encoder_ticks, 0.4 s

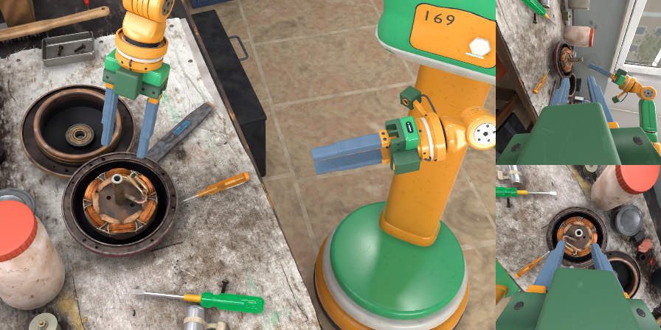R joints -42 128 28 73 113 -59 -6, 467 -387 185, 37 -12 -92, 18 -96 20, 45. L joints 29 26 -63 125 9 -36 129, 360 -116 167, 52 -83 -19, 23 -7 97, 30. Torso joints 721. Camera 907 64 856, -55 -31 -77, -45 89 -3
1566,3501,2367,2883,3330,1380,1980,45,2376,2345,1332,3476,2154,1637,3511,30,721

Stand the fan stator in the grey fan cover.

1634,3496,2365,2904,3331,1318,1984,45,2377,2345,1333,3475,2155,1637,3511,30,721
